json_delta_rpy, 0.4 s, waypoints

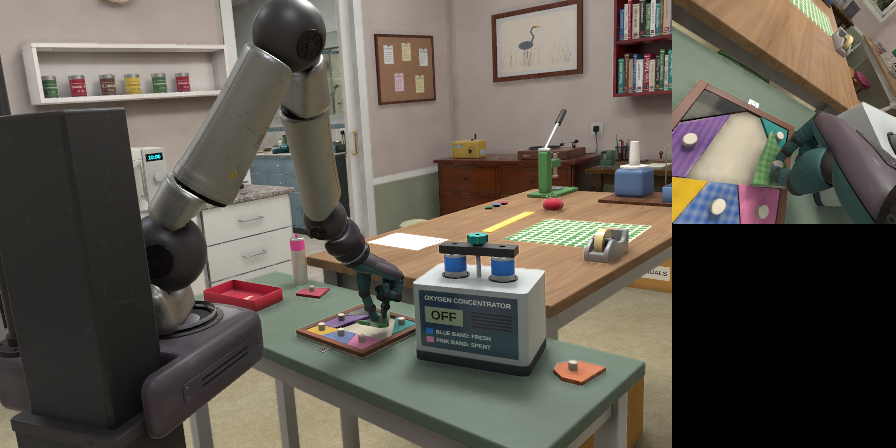R 436 -176 55, 0 1 -100, 82 -57 -1, 0, tips 16 35 125, 16 56 126, 7 44 68, -10 41 60, -22 40 55. Camera -578 -569 451, 89 41 -19, 41 -91 -8

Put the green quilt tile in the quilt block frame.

{"arm": {"position": {"x": 0.9, "y": -1.5, "z": -13.5}, "rotation": {"roll": 0.0, "pitch": 0.0, "yaw": -3.0}, "thumb": {"thumb_x": 0.8, "thumb_y": 6.8, "thumb_z": -2.2}, "index": {"index_x": 0.9, "index_y": -6.0, "index_z": -1.9}, "middle": {"middle_x": -0.1, "middle_y": -0.1, "middle_z": -0.5}, "ring": {"ring_x": -0.1, "ring_y": 0.1, "ring_z": 0.0}, "little": {"little_x": 1.1, "little_y": -0.1, "little_z": -0.4}}}
